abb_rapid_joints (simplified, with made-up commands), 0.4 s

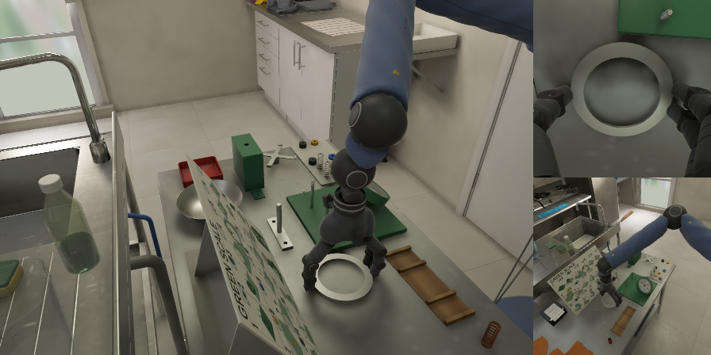R joints 112 19 -125 92 -62 20 -19, 835 -83 22, 0 0 -100, -100 0 0, 124, tips 0 -75 177, 15 72 178, -15 72 178. Torso joints 568. Base. Camera 1149 415 650, -25 -79 -55, -95 32 -3
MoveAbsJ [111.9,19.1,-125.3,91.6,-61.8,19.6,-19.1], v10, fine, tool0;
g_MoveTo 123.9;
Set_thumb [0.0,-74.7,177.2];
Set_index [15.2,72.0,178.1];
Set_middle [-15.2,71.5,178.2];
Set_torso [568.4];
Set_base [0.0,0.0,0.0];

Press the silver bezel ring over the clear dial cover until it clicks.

MoveAbsJ [117.1,21.5,-124.1,97.1,-62.7,17.5,-16.5], v200, fine, tool0;
g_MoveTo 108.9;
Set_thumb [0.0,-53.4,179.1];
Set_index [15.2,52.2,179.1];
Set_middle [-15.2,53.1,179.2];
Set_base [0.1,0.0,0.0];
